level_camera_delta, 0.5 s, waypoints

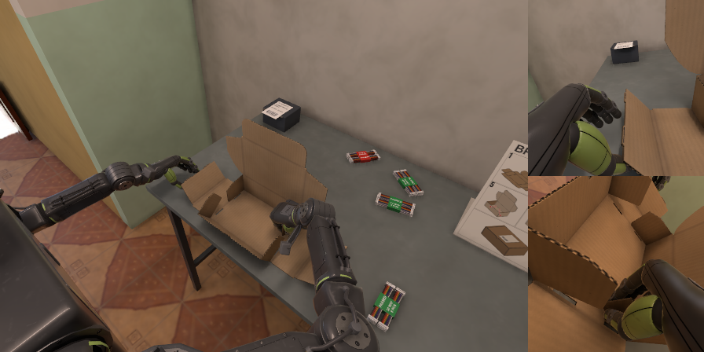R 66 740 534, 17 97 19, -75 0 66, 0, tips 17 41 123, 20 53 125, 5 50 123, -12 46 121, -28 50 109. L -241 710 721, 60 79 9, -30 33 -90, 50, tips 15 -14 125, 21 -79 126, 4 -80 126, -12 -80 122, -28 -82 110. Base. Camera 759, 0 70 72, 100 0 0

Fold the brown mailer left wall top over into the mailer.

R502513498499500500500t504539476i499477488m500493497r500498499l500500500 L525522481499501497501t500501499i500500500m500500500r500500500 B500500500
